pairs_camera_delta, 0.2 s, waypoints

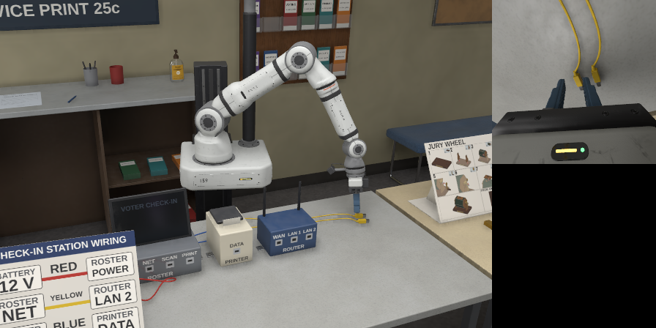R 406 160 1800, 9 97 21, 23 -23 95, 30. Base. Camera 920, 1 -92 -40

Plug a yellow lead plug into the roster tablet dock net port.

position x=-2 y=+1 z=+3 rotation rx=+0.7 ry=+5.4 rz=+2.5 grip=-12 | base forward=+0 left=+0 turn_left=+0.0
